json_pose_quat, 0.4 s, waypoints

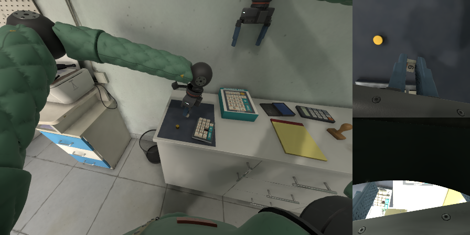R 741 -407 326, 0 0 -100, 0 -100 0, 110. L 575 -108 67, 12 18 -98, 84 -54 0, 15. Camera 143 -13 465, 71 -7 -70, -11 -99 0
{"right": {"position": [0.741, -0.407, 0.326], "rotation": [0.001, -1.000, 0.000, 0.001], "gripper": 0.110}, "left": {"position": [0.575, -0.108, 0.067], "rotation": [0.051, -0.874, -0.474, -0.094], "gripper": 0.015}}

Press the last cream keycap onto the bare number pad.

{"right": {"position": [0.741, -0.406, 0.326], "rotation": [0.001, -1.000, 0.000, 0.002]}, "left": {"position": [0.496, -0.174, 0.066], "rotation": [0.054, -0.848, -0.519, -0.090], "gripper": 0.010}}
